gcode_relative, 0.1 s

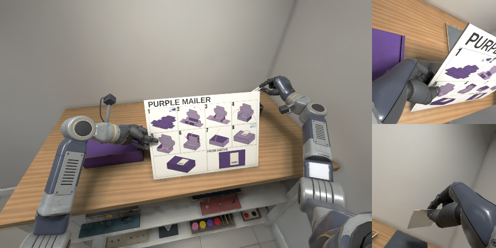R 716 -483 199, 82 25 -51, 53 -1 85, 0, tips 16 41 123, 21 50 125, 6 45 63, -10 42 56, -22 42 51. L 526 25 141, -25 -86 -43, -87 0 50, 0, tips 16 -42 123, 22 -54 124, 4 -55 124, -13 -56 122, -28 -53 109. Base. Head -10 42. Camera 116 -16 577, 73 -13 -67, -17 -98 0

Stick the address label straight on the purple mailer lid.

T1 G91 G1 X-9.0 Y-0.2 Z18.9
